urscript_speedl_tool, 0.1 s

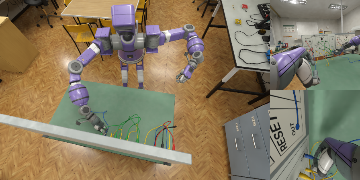R -230 891 157, 76 0 -65, 0 100 0, 0, tips 18 37 106, 19 53 108, 7 43 72, -10 40 64. L 267 785 515, -62 75 -23, 19 42 89, 10, tips 18 -29 106, 18 -64 108, 7 -43 74, -10 -40 66. Base. Camera 1018, -4 87 49, 100 4 0

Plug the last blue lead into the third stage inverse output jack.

speedl(in_tool([0.029, 0.001, 0.014, 0.00, 0.00, 0.00]), a=5) # right
rq_move(255) # right
set_thumb([0.000, 0.000, 0.000]) # right
set_index([0.000, 0.000, 0.000]) # right
set_middle([0.001, 0.000, -0.018]) # right
set_ring([0.000, 0.001, -0.017]) # right
speedl(in_tool([0.000, 0.000, 0.000, 0.00, 0.00, 0.00]), a=5) # left
rq_move(228) # left
set_thumb([0.000, 0.000, 0.000]) # left
set_index([0.000, 0.000, 0.000]) # left
set_middle([0.000, 0.000, 0.000]) # left
set_ring([0.000, 0.000, 0.000]) # left
set_base([0.000, 0.000, 0.00])
